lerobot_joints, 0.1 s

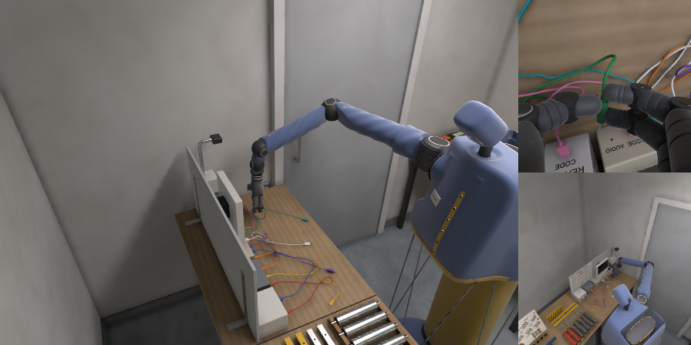R joints 98 63 -116 84 -61 16 22, 795 -574 89, 9 24 -97, -2 97 24, 2, tips 0 -15 158, 15 8 159, -15 10 160. Torso joints 743. Base. Camera 1003 972 1389, -12 -82 -56, -99 17 -3
{"j1.pos": 98.2, "j2.pos": 63.3, "j3.pos": -116.1, "j4.pos": 83.6, "j5.pos": -61.5, "j6.pos": 16.3, "j7.pos": 21.5, "grip.pos": 1, "thumb_x.pos": 0.0, "thumb_y.pos": -14.6, "thumb_z.pos": 157.9, "index_x.pos": 15.2, "index_y.pos": 8.4, "index_z.pos": 159.4, "middle_x.pos": -15.2, "middle_y.pos": 10.5, "middle_z.pos": 159.8, "t1.pos": 742.7, "forward.pos": 0.0, "left.pos": 0.0, "turn_left.pos": 0.0}

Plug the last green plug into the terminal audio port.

{"j1.pos": 96.6, "j2.pos": 57.5, "j3.pos": -117.6, "j4.pos": 76.1, "j5.pos": -61.4, "j6.pos": 21.8, "j7.pos": 8.7, "grip.pos": 0, "thumb_x.pos": 0.0, "thumb_y.pos": 1.5, "thumb_z.pos": 147.6, "index_x.pos": 15.2, "index_y.pos": -4.4, "index_z.pos": 152.0, "middle_x.pos": -15.2, "middle_y.pos": -4.2, "middle_z.pos": 151.5, "t1.pos": 742.6, "forward.pos": 0.1, "left.pos": 0.0, "turn_left.pos": 0.0}
